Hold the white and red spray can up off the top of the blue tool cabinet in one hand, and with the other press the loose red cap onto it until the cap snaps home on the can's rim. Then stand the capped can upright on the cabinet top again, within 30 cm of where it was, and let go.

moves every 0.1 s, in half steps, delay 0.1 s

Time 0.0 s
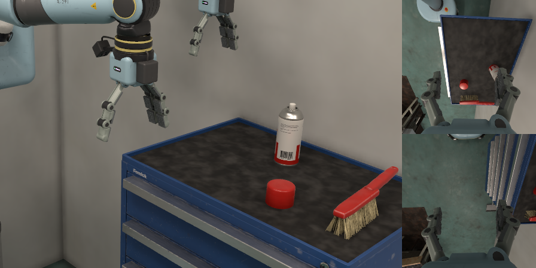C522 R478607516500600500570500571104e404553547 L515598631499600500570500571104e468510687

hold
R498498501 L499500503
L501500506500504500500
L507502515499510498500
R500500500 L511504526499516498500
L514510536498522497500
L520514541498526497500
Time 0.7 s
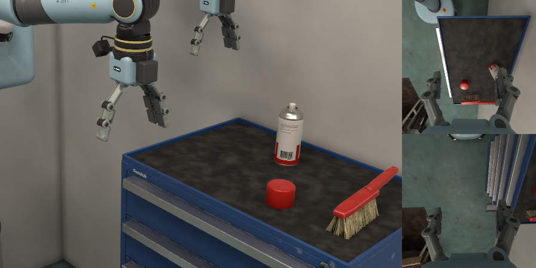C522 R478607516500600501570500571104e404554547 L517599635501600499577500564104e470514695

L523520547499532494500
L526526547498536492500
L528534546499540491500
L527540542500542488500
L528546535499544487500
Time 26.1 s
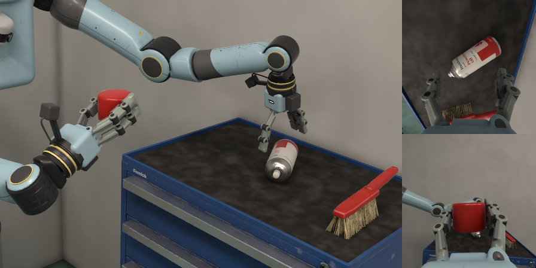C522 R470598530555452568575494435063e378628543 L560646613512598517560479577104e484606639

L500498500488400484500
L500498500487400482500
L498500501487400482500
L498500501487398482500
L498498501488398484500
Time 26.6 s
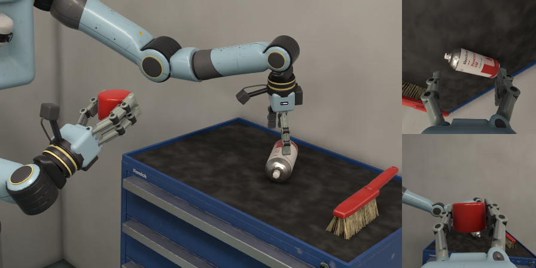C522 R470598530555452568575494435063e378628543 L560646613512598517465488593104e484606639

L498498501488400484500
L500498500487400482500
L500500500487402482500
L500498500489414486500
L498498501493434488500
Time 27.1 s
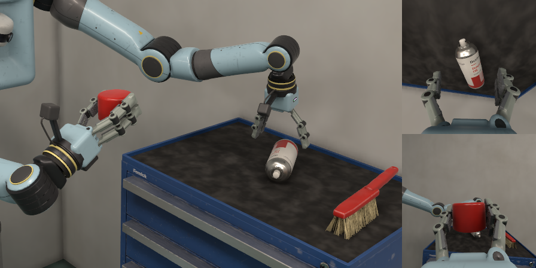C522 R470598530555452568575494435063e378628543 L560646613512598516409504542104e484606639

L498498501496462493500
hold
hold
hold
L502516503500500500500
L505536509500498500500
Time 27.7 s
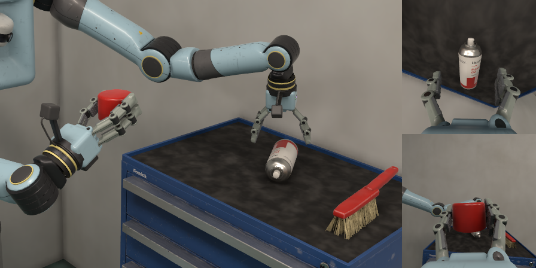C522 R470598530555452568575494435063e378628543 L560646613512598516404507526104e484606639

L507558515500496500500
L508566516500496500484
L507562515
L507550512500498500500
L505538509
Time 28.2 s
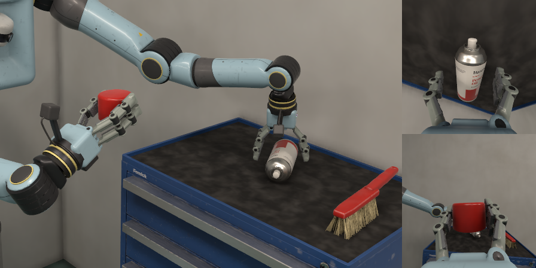C522 R470598530555452568575494435063e378628543 L562661616511598517403507524088e484607640

L504528507499498498500
L500516504
hold
hold
L500498500500500500460
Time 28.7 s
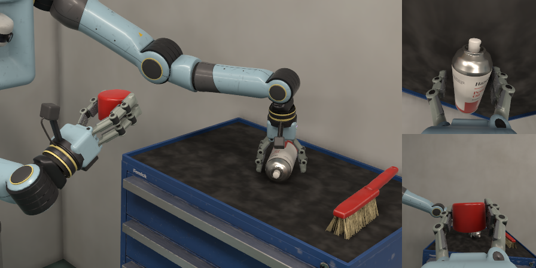C522 R470598530555452568576494435063e378628543 L563666617511598517403507522088e484608641

L500498500500500500460
L500498500500500500460
L497498499500500500460
L500500500500500500460
L500500500500500500490
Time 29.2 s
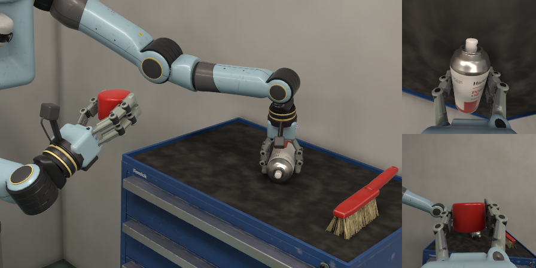C522 R470598530555452568575494435063e378628543 L563666617511598517403507522065e484607640

L500500500500500500490
L498498501500500500490
hold
hold
hold
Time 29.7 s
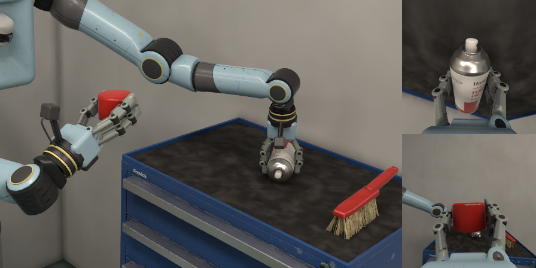C522 R470598530555452568575494435063e378628543 L563666617511598517403507522064e484607640

L500498500
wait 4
L499496498
hold
hold
hold
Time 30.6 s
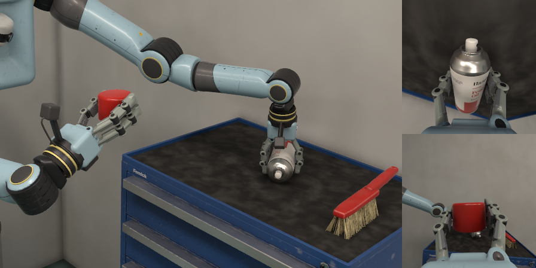C522 R470598530555452568575494435063e378628543 L563666617511598517403507522064e484607640

R499502498505498501500 L500472500
R500508496511498503500 L497450495
R499512494514498503500 L484436470489502502500
R498514492515498502500 L466438439481506507500
R499512491515498502500 L450442420474508511500
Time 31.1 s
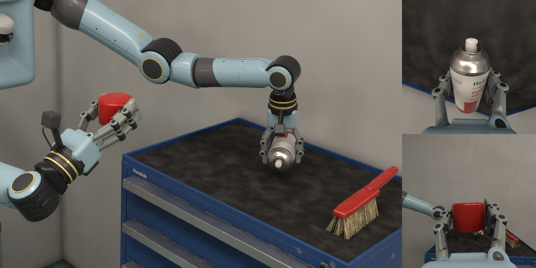C522 R471601529555446564577503436063e378628543 L559654609509599508403507524064e484608641

R500510493511498503500 L439450413470508516500
R499504498507498503500 L431464413468508517500
R498500501 L428476410468510517500
R498498501500500500500 L423486411468510517500
L420488410469510519500
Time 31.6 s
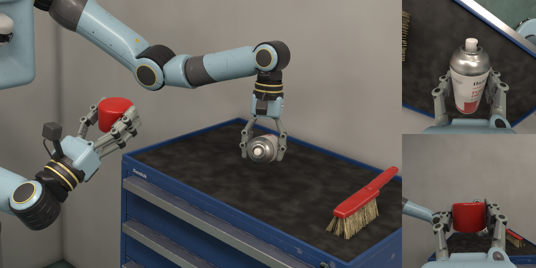C522 R471602528555444562577507437063e378628543 L543647589497599483405502530064e480613638

L419490411471510517500
R498500501 L417490412470510516500
L415492416468510517500
L414492419466510518500
L411494422466510518500
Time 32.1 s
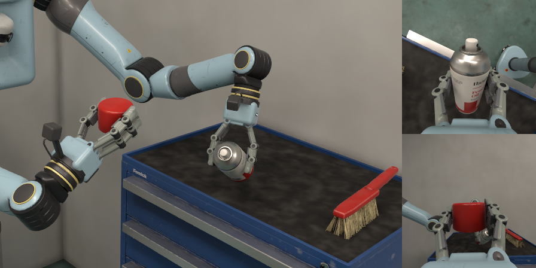C522 R471602528555444562577506437063e378628543 L523646567481589459407498538064e473621635

L410494424468510517500
L407496423468508517500
L406494426466508518500
L404494429467506520500
L403490432467506520500
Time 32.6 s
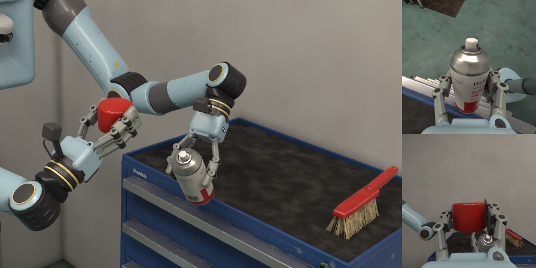C522 R471602528555444562577506437063e378628543 L500645548466571438411496545064e463630632

L404484434467506520500
R498498501 L404478437466506521500
L408470441465504519500
L413460445465502519500
L424442455469504519500
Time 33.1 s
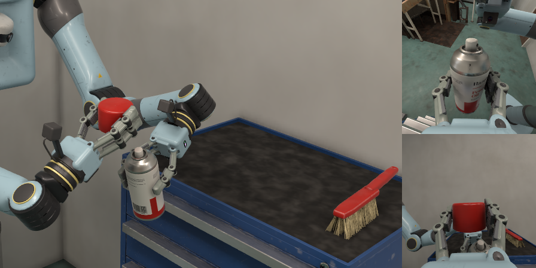C522 R471602528555444562577506437063e378628543 L477639532454544423413496550064e449638629

L437428465473504516500
L462430479483502510500
L482444490
L496468498
L500488500
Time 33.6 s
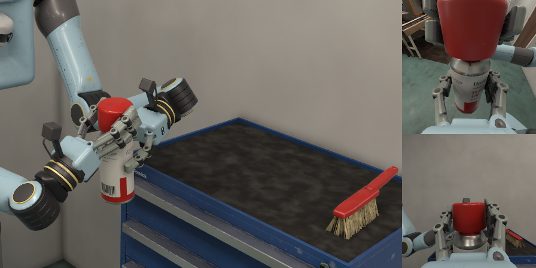C522 R471602528555444562577506437063e378628543 L468625527450531419414495551064e445638625

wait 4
R498498501
hold
R497498502
hold
hold
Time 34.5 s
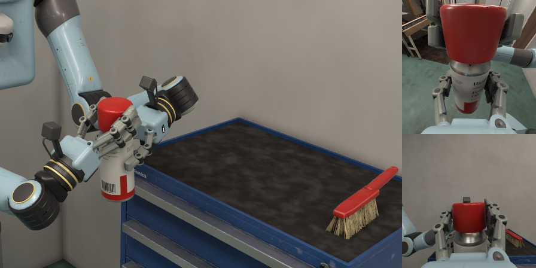C522 R470601528555444562577506437063e378629543 L468625527450530419414495552064e445638625

hold
R498508501
R498516501
R498520504
R499518503
R500518504
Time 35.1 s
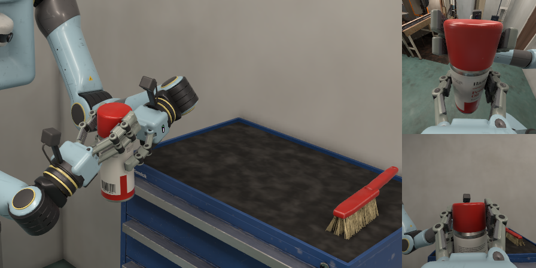C522 R470605528555444562577506437063e378628543 L468625527450530419414495552064e445638625

R500518504 L498496501
R499520505 L498494501
R498518504
R498508501
R498494501
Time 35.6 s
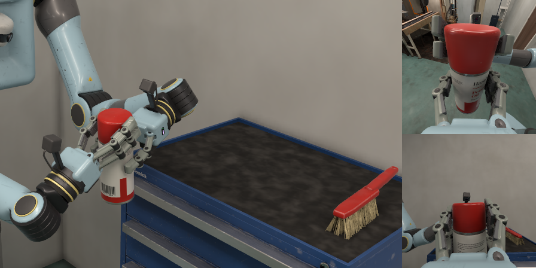C522 R470607529555444562577506437063e378628543 L468627527449531419414495552064e444638625

R497486499
R497484499
hold
R500492500
hold
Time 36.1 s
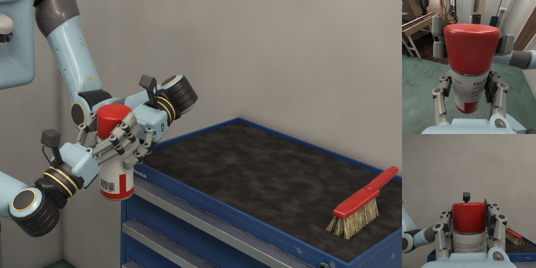C522 R470605528555444562577505437063e378628543 L468624527449530419415495552064e445638625

hold
R498494501501500502527
hold
hold
hold
hold
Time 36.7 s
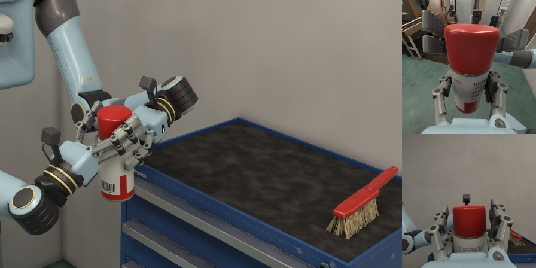C522 R470604528555444562577506437092e378629543 L468625527450530419414495552064e445638625

hold
R497502499500500500512
R487514487
R473526470 L502498503
R458540453 L515496517
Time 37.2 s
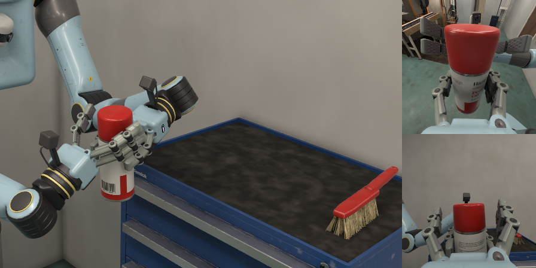C522 R468607525555444562577506437104e376629541 L468625527450530419414495552064e445638625

R449548447 L531496535
R456542454 L555504553497498499500
R469530467 L575512562496494500500
R484514484 L585512568496492500500
L587506571496490498500
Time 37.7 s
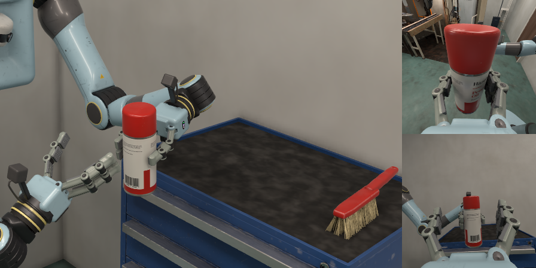C522 R458616515555444562577506437104e372627534 L485627542453528417413497548064e455638638

L586506570496490498500
L588508569496490500500
L589510566495488503500
L589508566496486500500
L588510569497486499500
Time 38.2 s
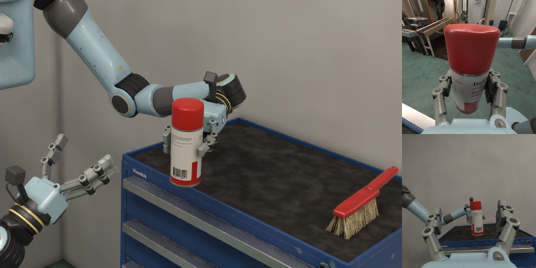C522 R458616515555445562577506437104e372626534 L505629557460525412409498540064e467634655

L586510570497484499500
L586512570496482500500
L584512571497480499500
L584514573497480499500
L582516574497480499500
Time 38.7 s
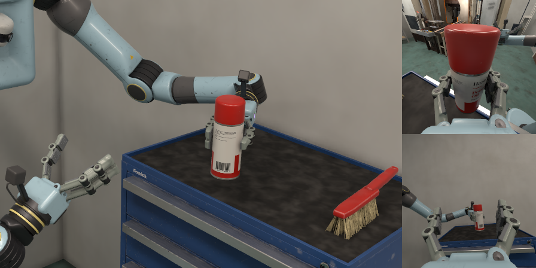C522 R458616515555445562577506437104e372626534 L528632576474523406403499526064e474628669

L580528571496480500500
L575542567496480500500
L565554561497480499500
L554560554500482500500
L531556533500488500500
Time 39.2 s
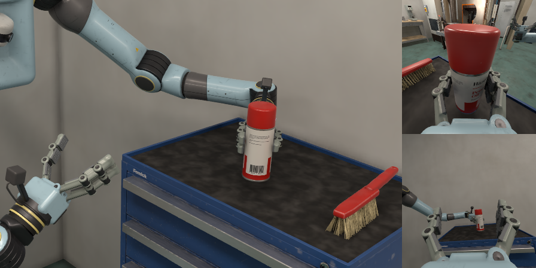C522 R459616515555445562577506437104e372626534 L546644593490519402400499510064e477624674

L511548510
L498528497
hold
hold
L498500501
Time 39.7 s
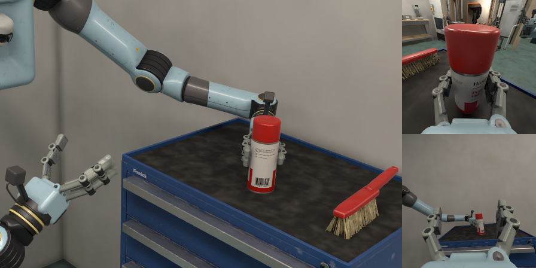C522 R458616515555444562577506437104e372626534 L548650594493519402400499507064e477624672

hold
hold
L498500501500500500525
hold
hold
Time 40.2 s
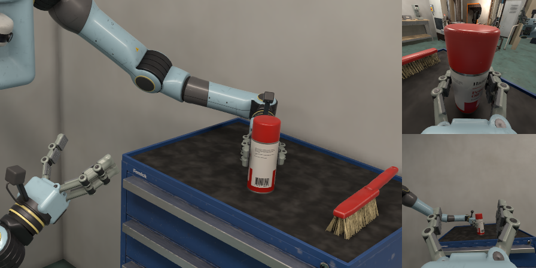C522 R458616515555444562577506437104e372626534 L548650594493519402400499507078e477624672

hold
hold
hold
L499498503500500500513
L501496518
L503492536
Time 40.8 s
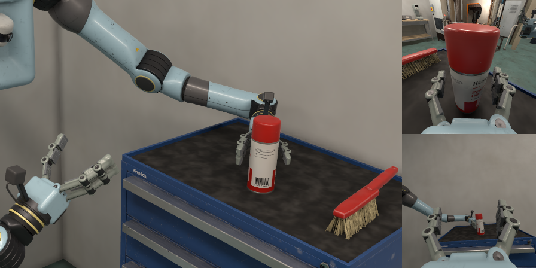C522 R458616515555444562577506437104e372626534 L548650595493519402400499507099e477624673

L504488561
L503486575
L506482580
L505484574
L503488559
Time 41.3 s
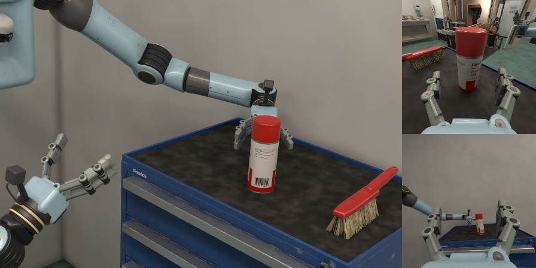C522 R458616515555445562577506437104e372626534 L549647613493519402400499507104e477621685

L502490543
L502494522
hold
hold
hold
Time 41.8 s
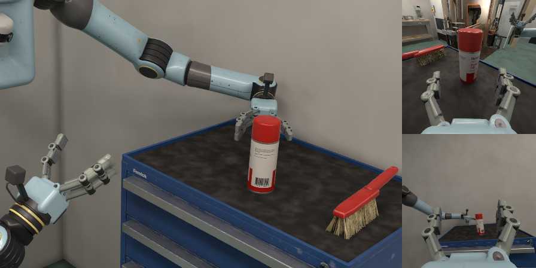C522 R458616515555445562577506437104e372626534 L550645618493519402400499507104e477619688

hold
hold
hold
hold
hold
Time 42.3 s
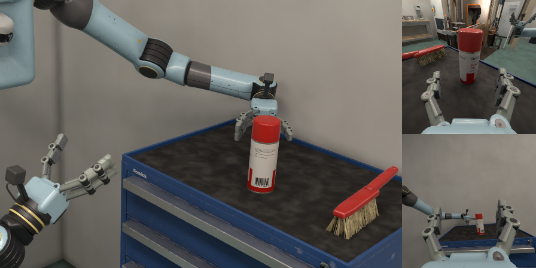C522 R458616515555444562577506437104e372626534 L550645618493519402400499507104e477619688

hold
hold
hold
hold
hold
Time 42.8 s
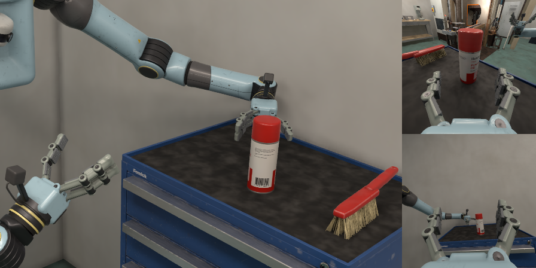C522 R458616515555444562577506437104e372626534 L550645618493519402400499507104e477619688

done
